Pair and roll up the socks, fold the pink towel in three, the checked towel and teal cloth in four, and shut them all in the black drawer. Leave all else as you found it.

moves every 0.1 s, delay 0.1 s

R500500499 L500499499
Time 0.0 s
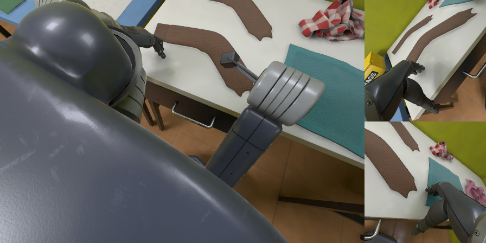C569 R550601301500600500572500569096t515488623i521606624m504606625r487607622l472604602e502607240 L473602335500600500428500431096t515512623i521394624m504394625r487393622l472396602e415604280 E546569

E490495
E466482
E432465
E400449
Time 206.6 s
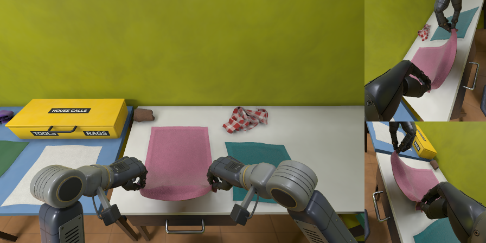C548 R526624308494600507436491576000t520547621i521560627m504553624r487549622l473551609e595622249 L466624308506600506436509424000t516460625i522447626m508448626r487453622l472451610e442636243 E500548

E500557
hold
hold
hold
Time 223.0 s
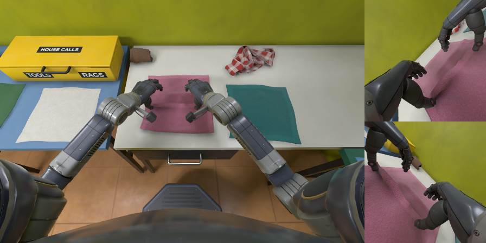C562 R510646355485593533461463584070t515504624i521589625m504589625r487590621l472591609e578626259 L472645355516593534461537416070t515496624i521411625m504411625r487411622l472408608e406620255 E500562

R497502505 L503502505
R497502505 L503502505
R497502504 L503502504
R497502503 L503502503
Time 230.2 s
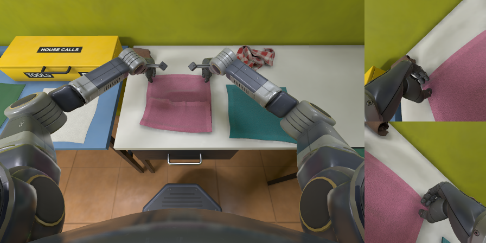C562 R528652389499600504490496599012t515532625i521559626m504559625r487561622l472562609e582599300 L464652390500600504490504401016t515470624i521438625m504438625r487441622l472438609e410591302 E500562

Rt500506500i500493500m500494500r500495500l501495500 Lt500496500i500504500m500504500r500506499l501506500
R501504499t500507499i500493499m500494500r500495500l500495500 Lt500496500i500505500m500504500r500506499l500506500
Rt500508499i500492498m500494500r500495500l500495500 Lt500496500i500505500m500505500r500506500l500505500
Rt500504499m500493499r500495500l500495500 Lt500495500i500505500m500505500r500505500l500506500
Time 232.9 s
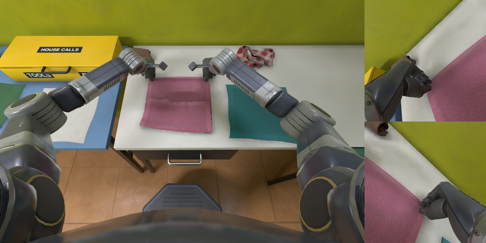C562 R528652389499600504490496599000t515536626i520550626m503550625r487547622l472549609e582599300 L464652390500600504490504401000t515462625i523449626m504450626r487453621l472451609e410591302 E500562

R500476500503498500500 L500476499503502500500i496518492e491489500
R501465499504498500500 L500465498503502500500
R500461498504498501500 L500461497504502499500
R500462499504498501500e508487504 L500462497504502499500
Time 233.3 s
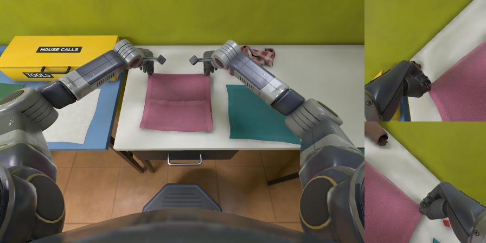C562 R528639389498600509487491599000t515536626i520551626m503550625r487547622l472549609e585596300 L464639389501600508487509401000t514461625i521448626m504450626r487453621l472451609e405586301 E500562

R500464500504498501500 L500464498505502499500
R501464501505499501500 L500463500506501499500e492487500
R501464500506499501500 L500463500506501499500e492486500
R500463500506499501500 L500463499506501499500e493487500
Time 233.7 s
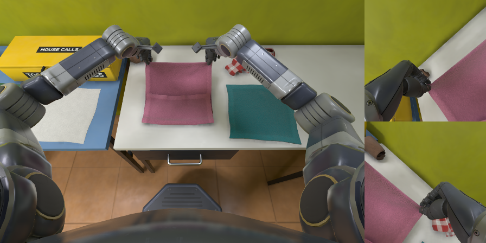C562 R528623390497599516485483597000t515537625i520551626m503550625r487547622l472549609e589592300 L464623389503599517485517403000t514461625i520448626m504450626r487453621l472451609e401581300 E500562

R500463499506499501500 L500464499506501499500
R500463500506499501500 L500464500506501499500
R501463500506498501500e505487503 L500463500506501499500
R501463500506498501500e505486503 L500463500506502499500
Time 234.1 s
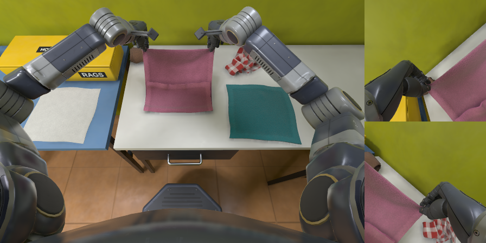C562 R528609390495597524484476596000t515537625i520551626m503550626r487547622l472549609e590588301 L464608390505597524484525404000t514461625i520448626m504450626r487453621l472451609e399577300 E500562

R501464500506499501500e504487504 L500464500506502499500
R500464499506499501500e503488504 L500464500506501499500
R500463500506499501500e502488504 L500463501506501499500
R500463500507499501500e502486504 L499463501506501499500
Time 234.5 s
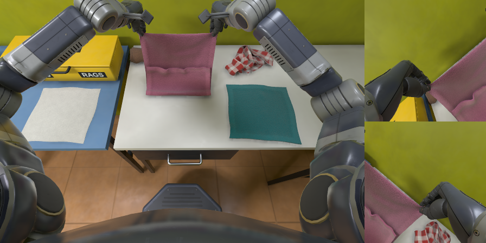C562 R528590391493594534482466592000t515537625i520551626m503550626r487547622l472549609e593581303 L464590391507594534482535408000t514461625i520448626m504450626r487453621l472451609e396570300 E500562

R500464500506499501500 L500464500506501499500
R501464500506498501500 L500463500506501499500e497486500
R501463499507498502500 L500463500507501499500e499486501
R501463499508499502500 L500463500507501498500e497489499
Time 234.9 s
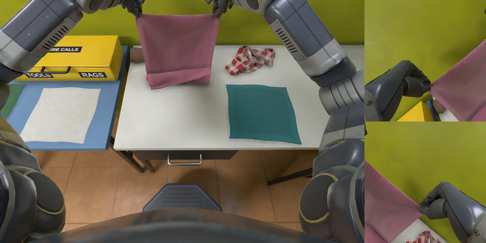C562 R528575392490590542481456588000t515537625i520551626m503550626r487547622l472549609e594576304 L464575392509590543481544412000t514461625i520448626m504450626r487453621l472451609e395564300 E500562

R500464500507499502500 L500464499507501498500e500490501
R500464500507499502500 L499464499508501499500e499491500
R501463500508499502500 L500463500508502498500e498490499
R501464499508499502500 L500464500508502498500
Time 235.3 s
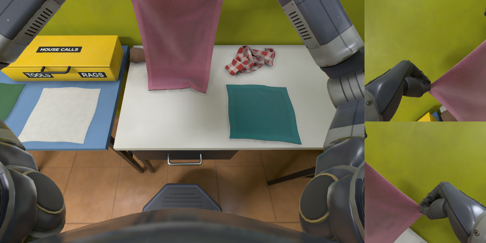C562 R528560393488585551481448583000t515537625i520551626m503550626r487547622l472549609e595571305 L464560393512585551481552417000t514461625i520448626m504449626r487453621l472451609e394560300 E500562

R501463500508499502500 L499464500508501498500
R500464500508499502500e499487502 L499464500508501498500
R500464499508499502500e499486502 L500464500508501498500
R501465499508499502500e499487502 L500464499507501498500
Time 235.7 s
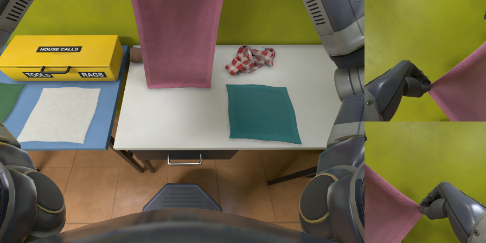C562 R528543393484577561482437575000t515537625i520551626m503550626r487547622l472549609e595565306 L464543394516577561481563425000t514461625i520448626m504449626r487453621l472451609e394555299 E500562

R501468500507499501500 L500468499507501499500
R501472500506499501500 L500472499506501499500
R500479499505499501500 L500479499505500499500
R500487499 L500487499503500499500
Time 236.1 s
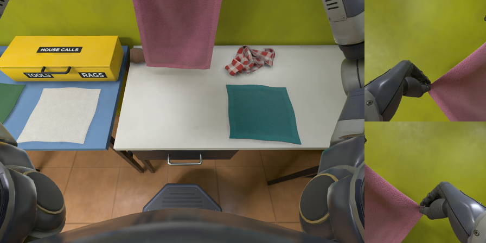C562 R528531394482571568482430569000t515537625i520551626m503550626r487547622l472549609e594561307 L464530394518571568482570431000t514461625i520448626m504449626r487453621l472451609e395552300 E500562

R500493499501500501500 L500493499
R500497498501500501500
hold
hold
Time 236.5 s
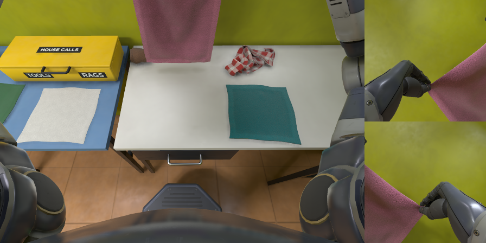C562 R528529394481570569482429568000t515537625i520551626m503550626r487547622l472549609e594561307 L463529394518571568482571432000t514461625i520448626m504449626r487453621l472451609e395552300 E500562

hold
hold
hold
hold
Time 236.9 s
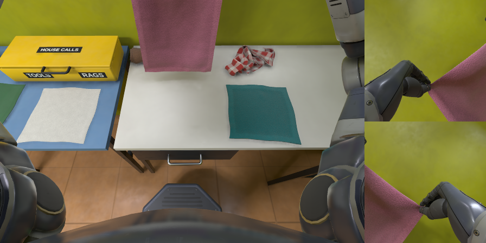C562 R528529394481570569482429568000t515537625i520551626m503550626r487547622l472549609e594561307 L464529394518571568482571432000t514461625i520448626m504449626r487453621l472451609e395552300 E500562

hold
hold
hold
hold
